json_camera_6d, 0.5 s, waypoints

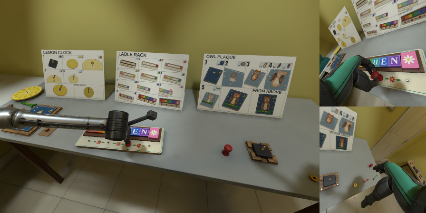R 480 47 275, 2 78 63, 84 -35 41, 96, tips 15 -12 123, 21 106 124, 4 106 125, -13 107 122, -28 104 102. L -136 127 531, 1 75 66, 44 59 -68, 19, tips 15 -30 124, 24 -64 125, 6 -63 124, -11 -42 56, -22 -42 51. Base. Head 11 32. Camera 494, -3 -77 -63
{"right": {"position": [0.480, 0.047, 0.275], "rotation": [-0.539, -0.520, 0.663, 0.842, -0.355, 0.406], "gripper": 0.096, "thumb": [0.015, -0.012, 0.123], "index": [0.021, 0.106, 0.124], "middle": [0.004, 0.106, 0.125], "ring": [-0.013, 0.107, 0.122], "little": [-0.028, 0.104, 0.102]}, "left": {"position": [-0.136, 0.127, 0.531], "rotation": [0.898, -0.299, 0.324, 0.441, 0.591, -0.676], "gripper": 0.019, "thumb": [0.015, -0.030, 0.124], "index": [0.024, -0.064, 0.125], "middle": [0.006, -0.063, 0.124], "ring": [-0.011, -0.042, 0.056], "little": [-0.022, -0.042, 0.051]}, "base": [0.000, 0.000, 0.000], "head": [0.199, 0.551]}

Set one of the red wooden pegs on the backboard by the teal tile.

{"right": {"position": [0.480, 0.047, 0.275], "rotation": [-0.539, -0.519, 0.663, 0.842, -0.354, 0.406], "gripper": 0.096, "thumb": [0.015, -0.012, 0.123], "index": [0.021, 0.106, 0.124], "middle": [0.004, 0.106, 0.125], "ring": [-0.013, 0.107, 0.122], "little": [-0.028, 0.104, 0.102]}, "left": {"position": [-0.136, 0.128, 0.532], "rotation": [0.988, -0.110, 0.110, 0.155, 0.654, -0.740], "gripper": 0.003, "thumb": [0.018, -0.055, 0.114], "index": [0.022, -0.049, 0.120], "middle": [0.006, -0.052, 0.120], "ring": [-0.011, -0.043, 0.056], "little": [-0.022, -0.042, 0.051]}, "base": [0.000, 0.000, 0.000], "head": [0.201, 0.549]}
